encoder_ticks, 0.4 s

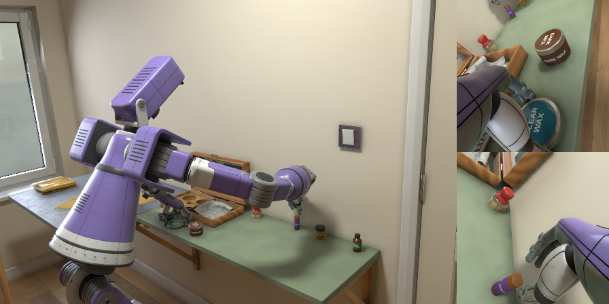R joints 83 48 -62 64 104 -49 -67, 632 -279 93, 24 0 -97, 48 87 12, 34, tips 15 22 124, 23 71 126, 6 71 125, -10 40 66. L joints 84 71 -104 128 30 -30 33, 341 164 15, 0 0 -100, -64 77 0, 81, tips 15 -1 124, 23 -95 127, 6 -98 125, -10 -40 66. Torso joints 440. Base. Camera -601 -1154 730, 68 69 -24, 70 -71 -6
2995,2596,1339,2772,3226,1488,1283,34,15,22,124,23,71,126,6,71,125,-10,40,66,2999,2854,863,3506,2394,1703,2421,81,15,-1,124,23,-95,127,6,-98,125,-10,-40,66,440,0,0,2048

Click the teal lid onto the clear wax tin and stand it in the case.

2995,2596,1339,2772,3226,1488,1283,34,15,22,124,23,71,126,6,71,125,-9,40,66,2996,2853,864,3504,2391,1704,2423,74,15,-8,124,24,-104,125,6,-91,125,-10,-40,66,440,0,0,2048
